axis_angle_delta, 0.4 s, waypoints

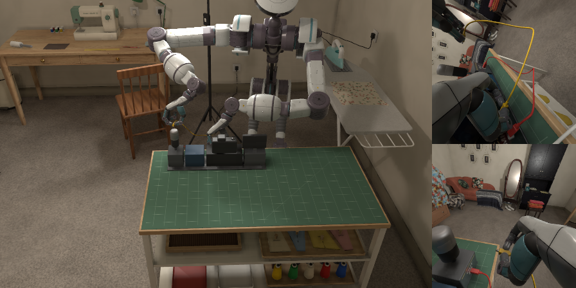R 593 -494 142, 42 1 -91, 6 -100 1, 0, tips 26 43 133, 27 70 136, 9 56 78. L 637 -234 41, 50 26 -82, -20 96 18, 0, tips 29 -44 133, 28 -71 135, 9 -56 78. Base. Camera 2355 51 1319, -80 -14 -58, -17 99 -1

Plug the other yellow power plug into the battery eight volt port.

right position: 0.2 0.0 -0.1; rotation: -0.27 0.96 0.08 0.1; thumb: 0.1 1.1 -0.5; index: 0.2 -1.1 -0.6; middle: 0.0 0.0 0.0
left position: 0.9 0.6 -0.3; rotation: 0.14 -0.38 -0.91 5.5; thumb: 0.0 -2.5 -1.5; index: 0.5 2.3 -1.5; middle: 0.0 0.0 -0.1
base: 0.0 0.0 0.0
